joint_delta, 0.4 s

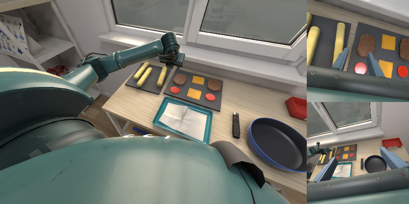R joints 46 93 27 129 -69 87 36, 302 -305 1386, 85 27 -46, 28 -96 -5, 110. L joints 62 40 -60 96 -139 82 56, 605 222 1008, 57 7 -82, 15 -99 2, 47. Torso joints 447. Base. Head 31 52. Camera 93 39 1368, 52 32 -79, 52 -85 0

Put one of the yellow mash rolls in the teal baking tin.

R500499500500500501500500 L462521502399470408488500 B500500500
